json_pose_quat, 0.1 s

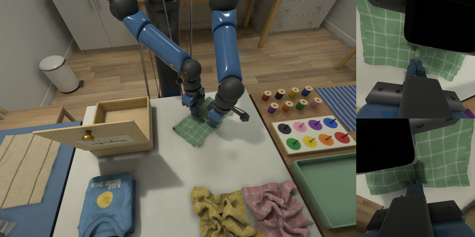R 379 85 15, 10 9 -99, 67 -75 0, 2. L 450 150 16, -10 -10 -99, -67 74 0, 6. Base. Camera 826 -25 609, -58 4 -81, 12 99 -4
{"right": {"position": [0.379, 0.085, 0.015], "rotation": [0.026, -0.932, -0.355, -0.063], "gripper": 0.002}, "left": {"position": [0.450, 0.150, 0.016], "rotation": [0.066, 0.360, -0.930, 0.027], "gripper": 0.006}, "base": [0.000, 0.000, 0.000]}

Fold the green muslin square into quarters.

{"right": {"rotation": [0.026, -0.932, -0.355, -0.062], "gripper": 0.004}, "left": {"position": [0.450, 0.150, 0.014], "gripper": 0.007}}
